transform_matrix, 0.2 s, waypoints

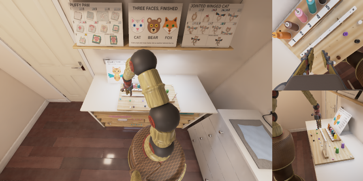R 583 -75 985, 6 -4 -100, -94 -34 -4, 30. Base. Camera 43 153 1812, 52 -31 -80, -50 -87 0
matrix: 0.335 -0.940 0.063 0.583 -0.940 -0.338 -0.044 -0.075 0.063 -0.045 -0.997 0.985; gripper: 0.030
base: 0.000 0.000 0.000

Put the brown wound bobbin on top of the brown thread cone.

matrix: 0.184 -0.982 0.038 0.547 -0.982 -0.186 -0.033 -0.072 0.039 -0.032 -0.999 0.976
